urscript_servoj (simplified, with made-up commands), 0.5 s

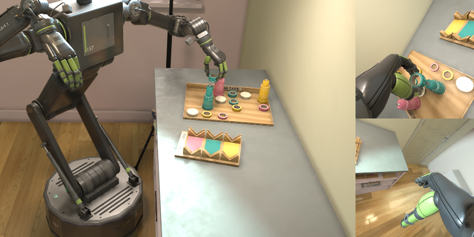R joints 117 81 -71 117 92 -98 36, 375 -360 412, 0 0 -100, 100 0 0, 96, tips 15 -12 123, 21 106 124, 4 106 125, -13 107 122, -28 104 102. L joints 17 62 -7 125 47 -87 42, 436 353 171, 1 0 -100, -99 -17 -1, 36, tips 15 -21 125, 24 -71 125, 6 -73 125, -10 -43 56, -22 -42 51. Torso joints 411. Base. Camera 1393 -1064 1081, -52 65 -56, 75 65 5
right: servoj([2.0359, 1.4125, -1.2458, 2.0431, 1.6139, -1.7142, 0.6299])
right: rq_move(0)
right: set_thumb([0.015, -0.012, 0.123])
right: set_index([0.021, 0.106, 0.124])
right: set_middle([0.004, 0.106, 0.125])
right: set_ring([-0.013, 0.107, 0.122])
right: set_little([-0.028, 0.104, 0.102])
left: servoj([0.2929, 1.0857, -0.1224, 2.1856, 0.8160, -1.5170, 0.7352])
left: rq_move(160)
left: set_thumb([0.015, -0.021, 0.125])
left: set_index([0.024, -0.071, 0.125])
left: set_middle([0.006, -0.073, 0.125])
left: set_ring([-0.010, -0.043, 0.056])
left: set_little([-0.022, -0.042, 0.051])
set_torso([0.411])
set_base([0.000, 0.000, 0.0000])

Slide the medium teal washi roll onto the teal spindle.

left: servoj([0.2193, 1.0532, -0.1549, 2.2102, 0.7274, -1.4735, 0.7721])
left: rq_move(201)
left: set_thumb([0.015, -0.031, 0.123])
left: set_index([0.023, -0.068, 0.124])
left: set_middle([0.006, -0.068, 0.124])
left: set_ring([-0.011, -0.043, 0.056])
left: set_little([-0.021, -0.041, 0.051])
